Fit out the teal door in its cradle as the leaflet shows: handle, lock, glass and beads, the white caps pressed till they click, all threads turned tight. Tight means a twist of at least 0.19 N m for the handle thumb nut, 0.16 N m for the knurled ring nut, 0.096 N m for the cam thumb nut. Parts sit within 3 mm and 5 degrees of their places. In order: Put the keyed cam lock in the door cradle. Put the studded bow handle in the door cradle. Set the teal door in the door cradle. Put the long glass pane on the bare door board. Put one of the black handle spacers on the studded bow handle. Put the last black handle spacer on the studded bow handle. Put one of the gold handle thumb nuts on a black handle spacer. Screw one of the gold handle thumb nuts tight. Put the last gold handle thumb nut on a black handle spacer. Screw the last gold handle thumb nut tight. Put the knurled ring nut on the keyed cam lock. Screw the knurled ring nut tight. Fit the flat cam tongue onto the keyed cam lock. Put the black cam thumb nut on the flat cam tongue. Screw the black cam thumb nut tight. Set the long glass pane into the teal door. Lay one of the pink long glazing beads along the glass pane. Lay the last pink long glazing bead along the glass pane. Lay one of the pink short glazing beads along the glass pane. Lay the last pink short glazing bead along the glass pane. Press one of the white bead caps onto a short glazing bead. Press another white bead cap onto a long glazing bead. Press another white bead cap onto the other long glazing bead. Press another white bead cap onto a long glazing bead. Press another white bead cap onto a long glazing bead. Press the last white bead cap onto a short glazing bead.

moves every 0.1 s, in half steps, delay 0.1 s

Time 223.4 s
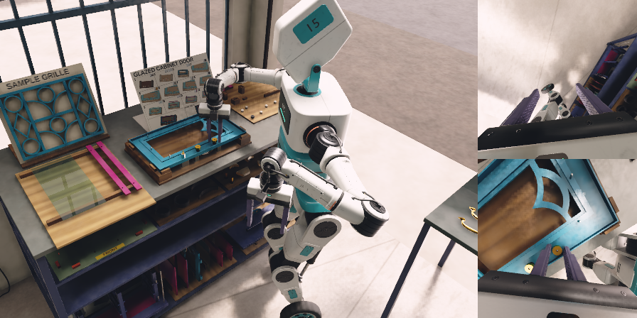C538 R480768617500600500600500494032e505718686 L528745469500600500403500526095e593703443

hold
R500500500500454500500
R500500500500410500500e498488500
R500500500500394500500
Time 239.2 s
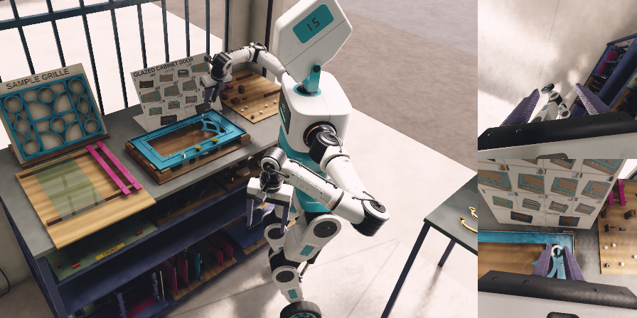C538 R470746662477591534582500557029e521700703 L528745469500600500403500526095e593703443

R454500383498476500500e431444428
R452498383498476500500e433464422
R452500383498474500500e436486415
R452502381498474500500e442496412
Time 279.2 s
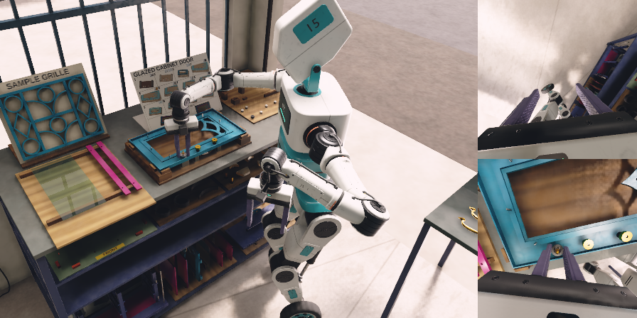C538 R448769590500600500595500532029e489711653 L528745469500600500403500526095e594703443

hold
R500500500500500500510
R500500500500500500507
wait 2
R500500500500480500500
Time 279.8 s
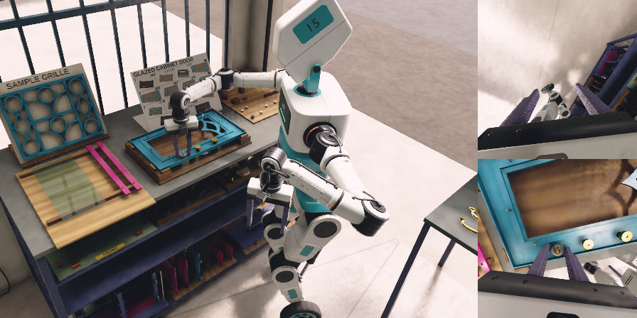C538 R448769591500600500595500532036e489711653 L528745469500600500403500526095e594703443

R500500500500446500500
R500500500500422500500
R500500500500412500500
R500500500500432500500
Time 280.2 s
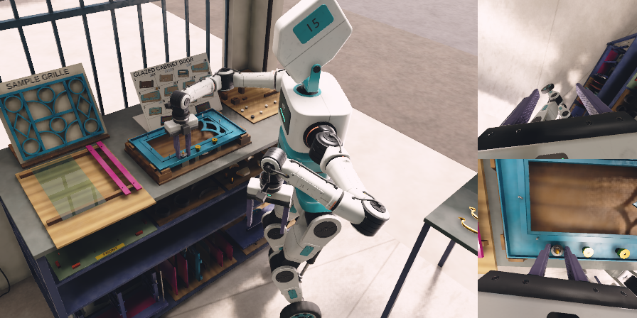C538 R448770591500600500578500563036e489711653 L528745469500600500403500526095e594703443

R500500500500468500500
R500500500500492500500
hold
R500500500500500500489
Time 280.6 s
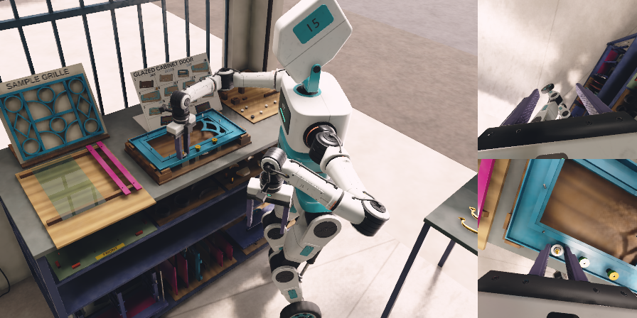C538 R448770591500600500554500584036e489711653 L528745469500600500403500526095e594703443

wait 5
R500500500500500500494
hold
hold
hold
R500500500500508500500e498492498
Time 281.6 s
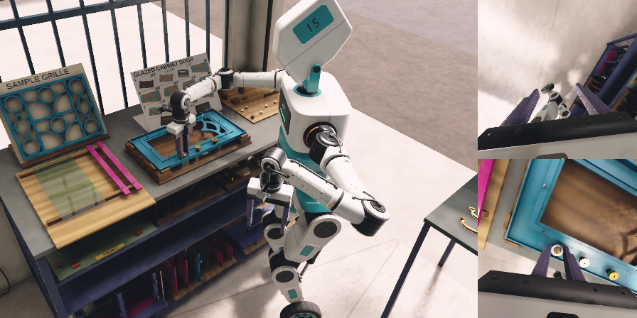C538 R448770591500600500554500584030e489711653 L528745469500600500403500526095e594703443

R500500500500516500500
R500500500500520500500
R500500500500520500500
R500500500500494500500
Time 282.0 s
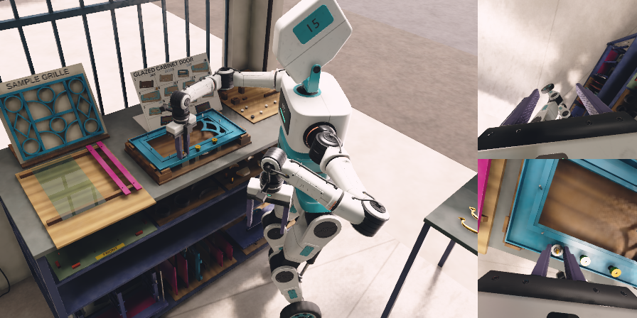C538 R448770591500600500561500579030e489710653 L528745469500600500403500526095e593703443

R500500500500486500500
hold
hold
hold
R500500500500518500500
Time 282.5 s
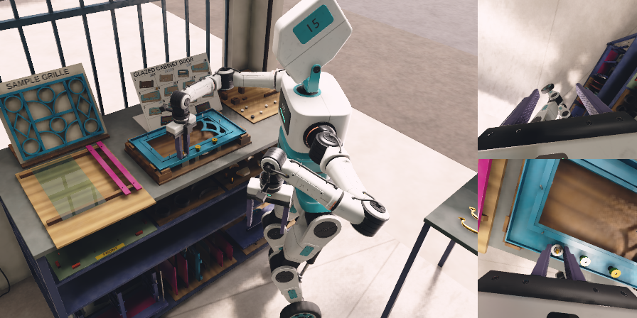C538 R448770590500600500559500581030e489710653 L528745469500600500403500526095e593703443

R500500500500532500500
R500500500500522500500
R500500500500510500500
hold
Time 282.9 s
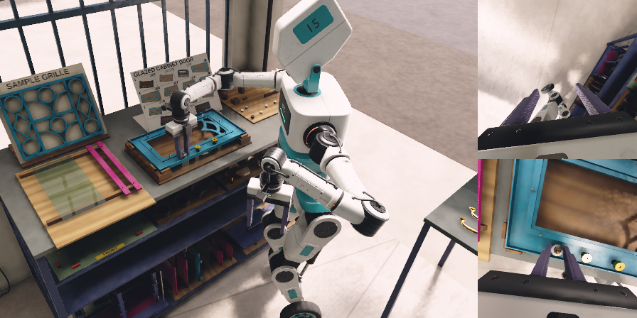C538 R448770590500600500569500572031e489711653 L528745469500600500403500526095e593703443

hold
hold
R500500500500502500510
R500500500500502500506
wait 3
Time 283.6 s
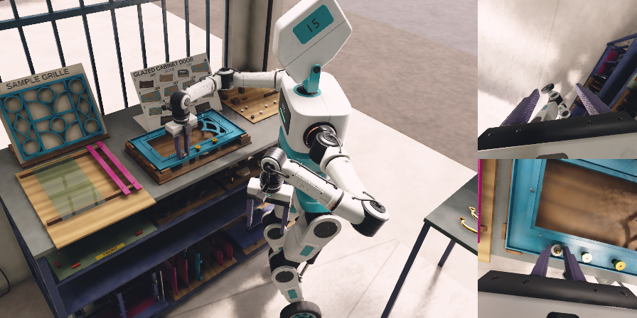C538 R448770590500600500570500571038e489711653 L528745469500600500403500526095e593703443

hold
R500492500
R500476500
R500460500
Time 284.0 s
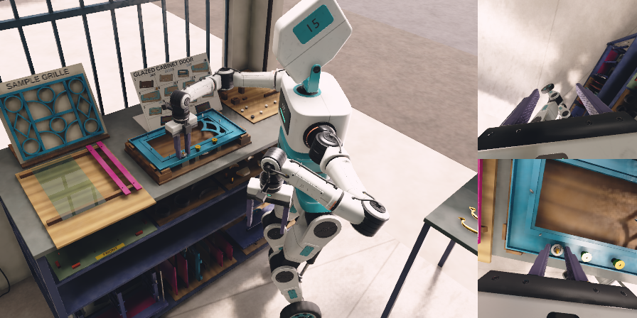C538 R448768591500600500571500571037e489710653 L528745469500600500403500526095e593703443

R500452500
R500456500
R500466500
R500478500
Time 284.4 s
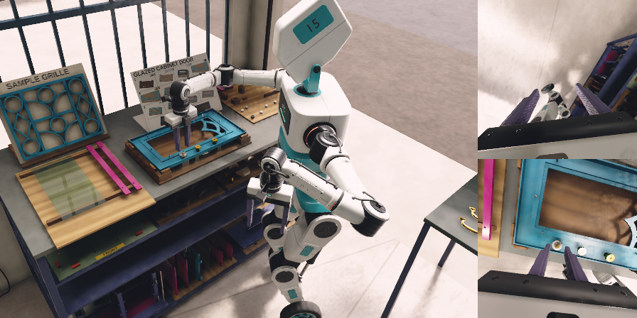C538 R448759591500600500571500571037e488706653 L528745469500600500403500526095e593703443

hold
hold
hold
B500500495
B500500482
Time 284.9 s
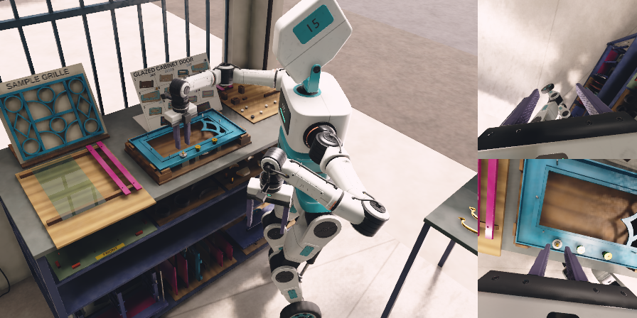C538 R448757591500600500571500571037e488705652 L528745469500600500403500526095e593703443

B500500464
L498500502 B500500449
R499500504 B500500441
L498500502 B500500441
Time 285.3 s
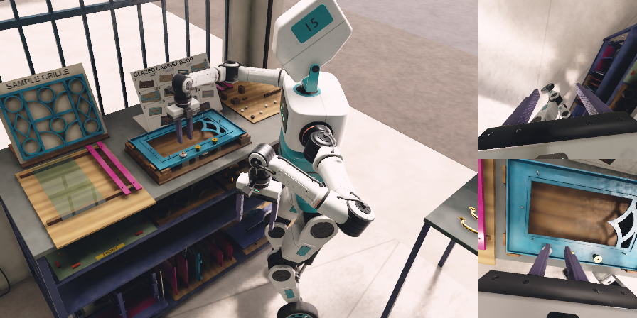C538 R450757604500600500577500564037e496705661 L517745475500600500406500535095e580703443

B500500448
B500500462
L502500498 B500500480
R499500496
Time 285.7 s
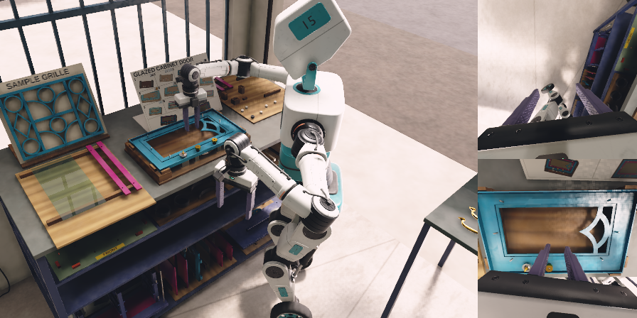C538 R455757625500600500586500551037e509705674 L502745487500600500413500549095e558703445

L501500496
R500500498
L500500500
hold
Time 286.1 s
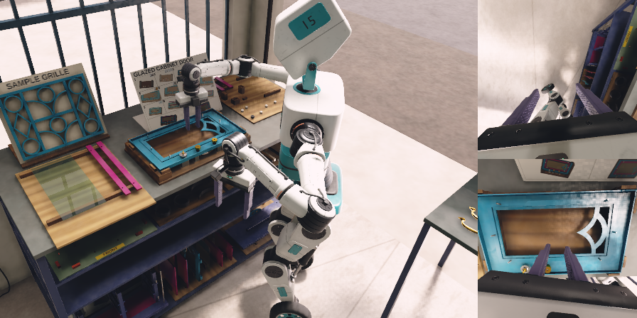C538 R455757625500600500586500550037e510705674 L501745487500600500413500550095e558703445

hold
R503500504500498500527
R520500516500494500500
R538500535500488500500
R558502556500480500500
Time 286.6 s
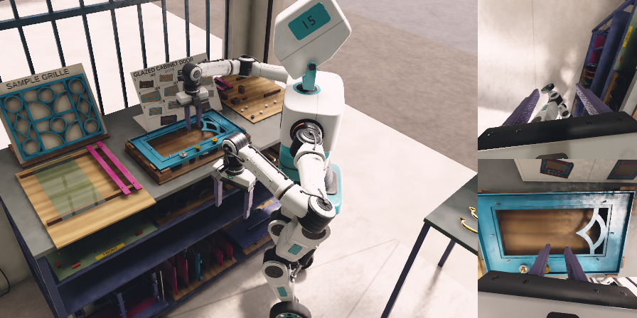C538 R457757627500600500585500552037e511705676 L501745487500600500413500550095e558703445

R573502571500474500500e560496588
R585500579500470498500e574482593
R590500582500468498500
R592502584500468498500
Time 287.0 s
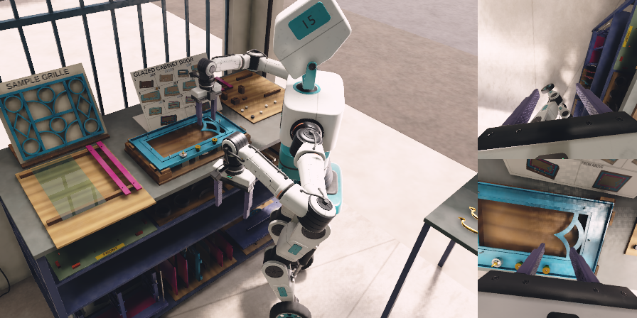C538 R472757641499600500575501567064e523704694 L501745487500600500413500550095e558703445

R592502584500468498500
R593502585499470496500
R591500586499470496500
R591502586502468498500
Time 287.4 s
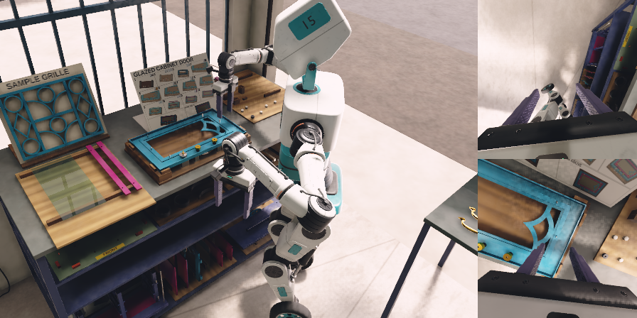C538 R492758659499600500557501582064e545705711 L501745487500600500413500550095e558703445

R590502584502468498500
R592502584500468498500
R593500585500468498500
R591500586502468498500
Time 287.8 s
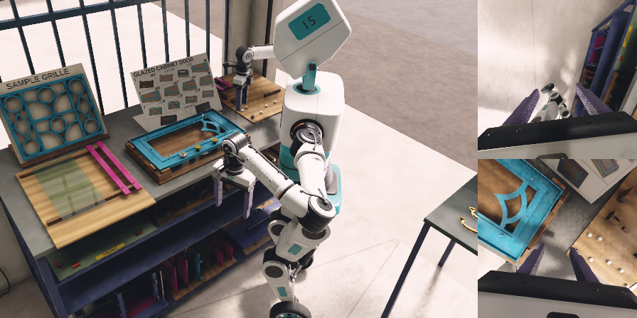C538 R511758678499600500536501593064e574703719 L501745487500600500413500550095e558703445

R590500584502468498500
R590502584500468498500
R591502586500470498500
R591502586500470500500e605484453
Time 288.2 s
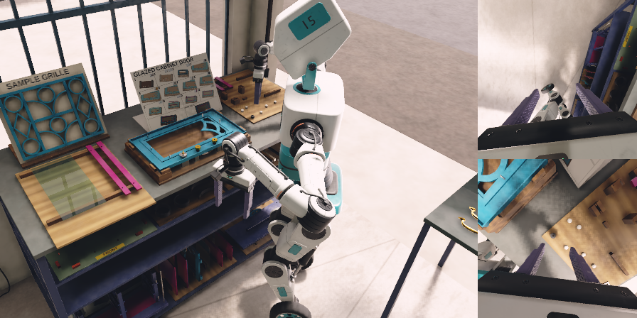C538 R531758697500600500512500599064e604698715 L501745487500600500413500550095e558703445

R590502584502468500500e594496451
R590500584502468500500
R590502584502468500500
R590504584502468500500
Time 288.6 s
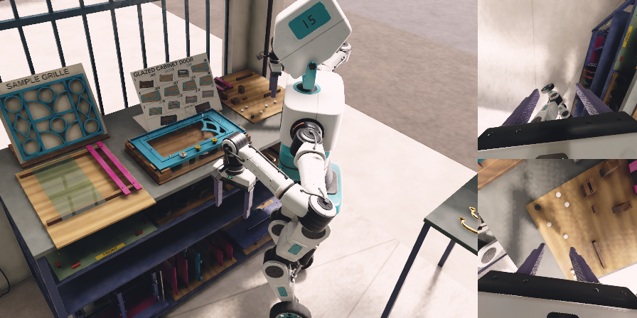C538 R551758715500600499489501599064e625696704 L501745487500600500413500550095e558702445

R588510584502466498500
R583530579502466498500e531508471
R576552573502466500500
R561566559502470500500
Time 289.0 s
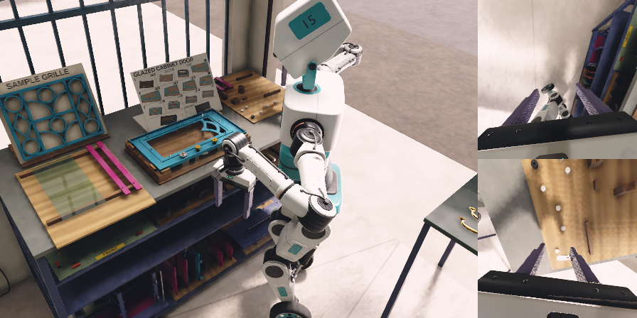C538 R570762733500600499465501594064e635695696 L501745487500600500413500550095e558703445

R546568544502476500500
R525558525502484500500
R513544514502492500500
R503524505
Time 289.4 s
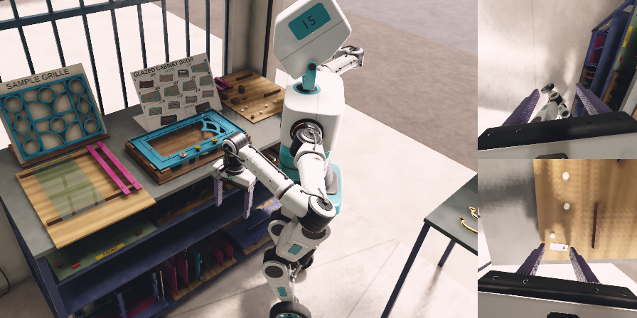C538 R581776743500600499449501586064e637698695 L501745487500600500413500550095e558703445

hold
hold
hold
hold
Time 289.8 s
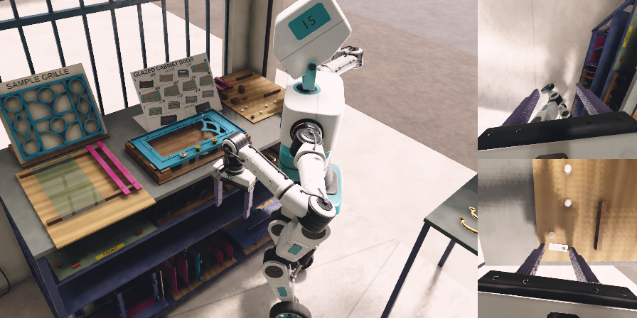C538 R581779744500600500448500585064e637698695 L501745487500600500413500550095e558703445

R498514502500498500500
R495524503502498500460
R495518503502498500460
R498506500500500500460
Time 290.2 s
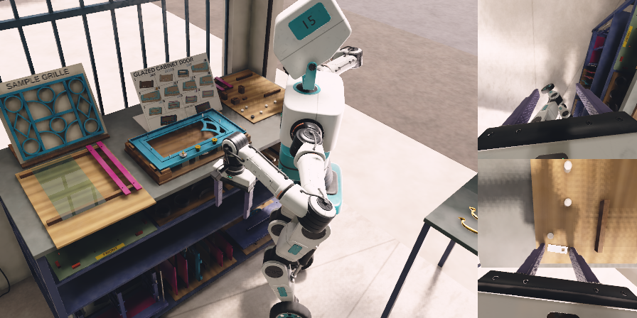C538 R580782744500600500447500585064e636698695 L501745487500600500413500550095e558703445

R500500500500500500500
hold
R500500500500500500460
R500500500500500500490
R500500500500500500490
R500500500500500500490
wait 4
R495476495e502500498
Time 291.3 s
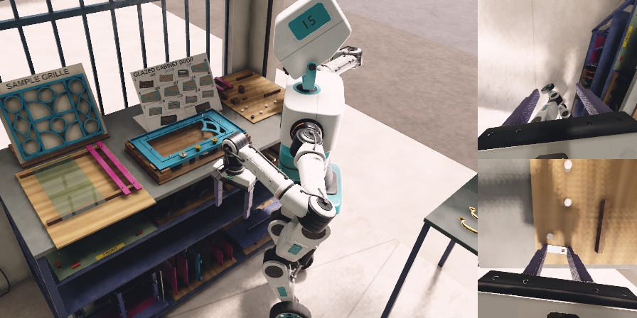C538 R580782744500600500447500585049e636698696 L501745487500600500413500550095e558703445

R490448490e505500495
R481426477
R471414465500498500500
R454422446
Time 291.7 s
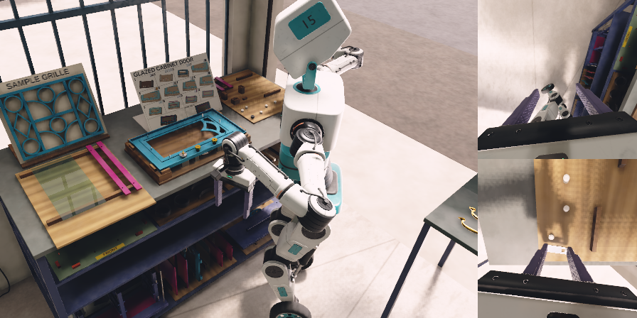C538 R578772742500600501447499585049e637698695 L501745487500600500413500550095e558702445

R437438429498496498500
R426466415e478500523
R421490410e469506531
R418500408498498500500e460504536
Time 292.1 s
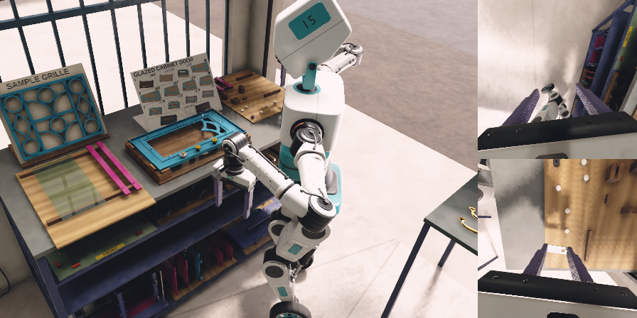C538 R566759727501600501445499583049e634695697 L501745487500600500413500550095e558703445

R418500406e449502543
R418500406498498500500e435508550
R418500406498496500500e417508553
R418502406e405512554
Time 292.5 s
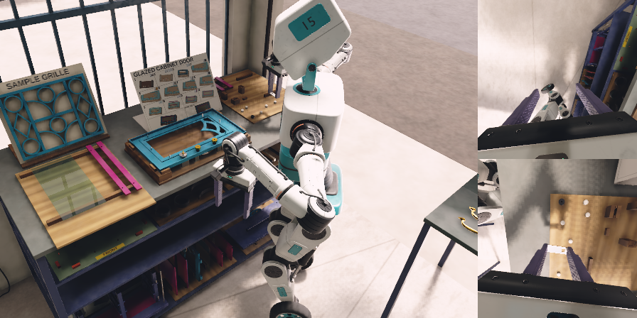C538 R548758707501600501444499583049e622696706 L501745487500600500413500550095e557703445

R420502406498498500500
R418500408498498502500
R418502408498498500500
R418500408498498500500
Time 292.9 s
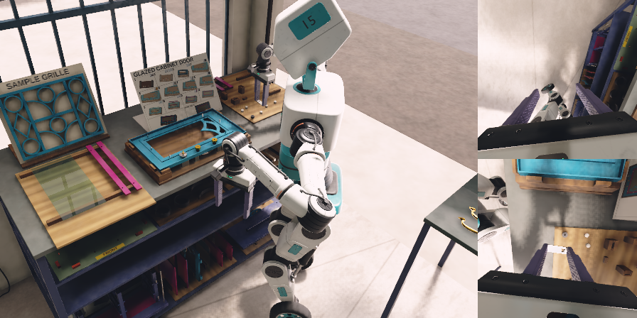C538 R530759687501600501442499582049e598699717 L501745487500600500413500550095e558703445

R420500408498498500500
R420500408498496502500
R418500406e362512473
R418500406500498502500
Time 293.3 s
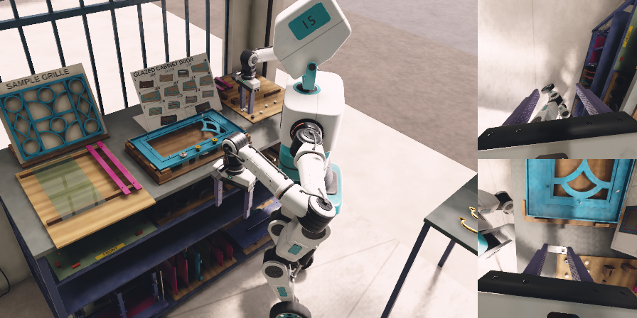C538 R513759666501600500441500580049e565705717 L501745487500600500413500550095e558703445

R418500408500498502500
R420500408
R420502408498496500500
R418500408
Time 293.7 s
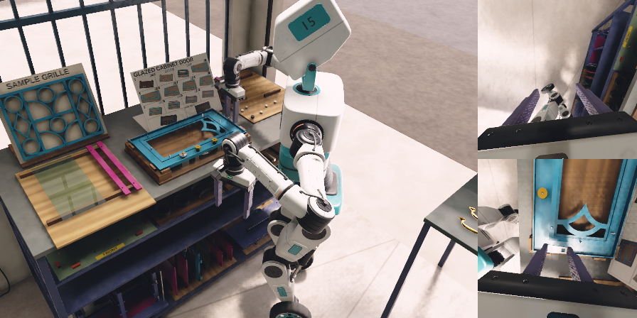C538 R495759646501600501440500580049e537706706 L501745487500600500413500550095e557704445

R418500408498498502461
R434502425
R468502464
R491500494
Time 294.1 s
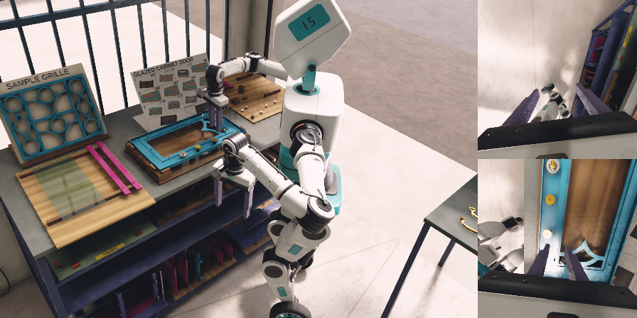C538 R479759627502600501438500579039e518707688 L501745487500600500413500550095e557704445

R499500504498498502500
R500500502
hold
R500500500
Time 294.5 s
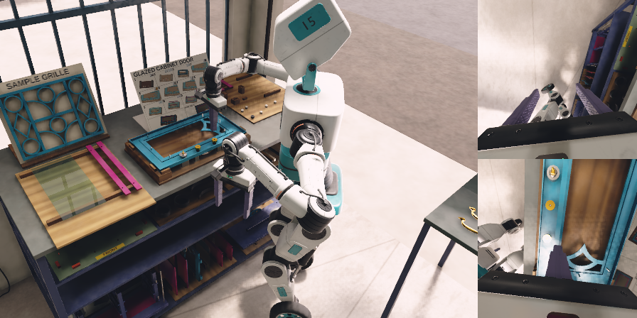C538 R478759626500600500438500578000e518707688 L501745487500600500413500550095e557704445

hold
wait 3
R503500505500482500523
R504500511500460500500
R507500515500442500500
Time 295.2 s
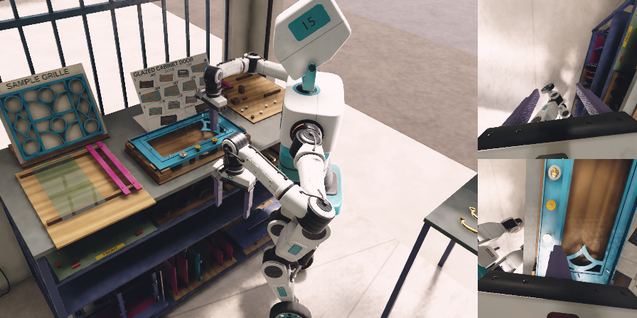C538 R478759626500600500434500575000e518707688 L501745487500600500413500550095e557704445

R510502518500428500500
R511502522500416500500
R511500522500412500500
R511500522500410500500
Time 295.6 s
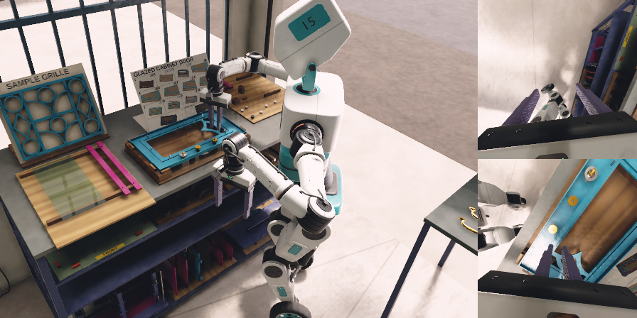C538 R480759630500600500405500531023e521707691 L501745487500600500413500550095e557704445

R511502522500410500500e516492517
R511502524500410500500
R511500524500410500500
R513500522500410498500
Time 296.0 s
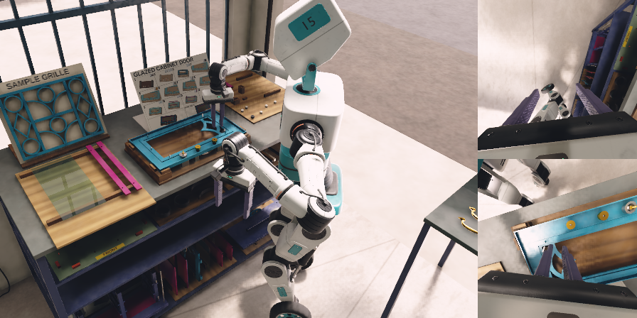C538 R482759636500600500406500465023e525707696 L501745487500600500413500550095e557704445

R513500522500410500500
R510504520500408500500
R508508521500410500500
R507510517500420500500
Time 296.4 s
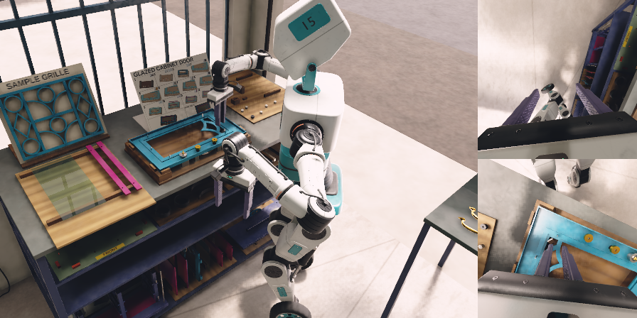C538 R485760640500600500450500413023e529708699 L501745487500600500413500550095e557704445

R506514511500432500500
R504522507500452500500e507504505
R501526506500472500500e507506505
R500518502500486500500e502500502
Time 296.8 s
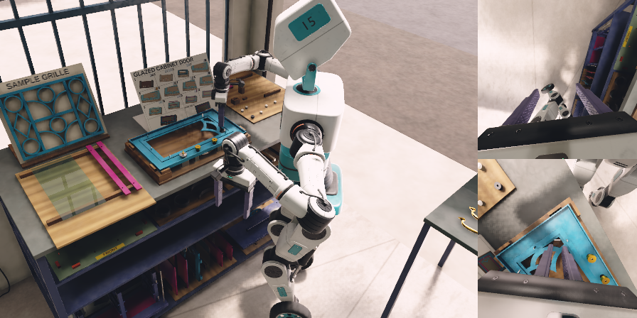C538 R486763643500600500498500400023e532709701 L501745487500600500413500550095e557704445

hold
hold
hold
hold
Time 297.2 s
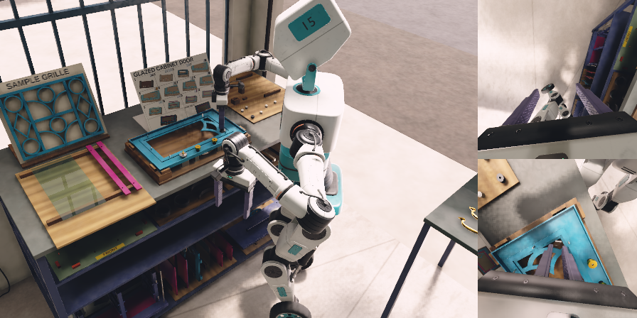C538 R486765643500600500505500400023e532709702 L501745487500600500413500550095e557704445

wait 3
R502504500
R502506500
R500506502
R500506500
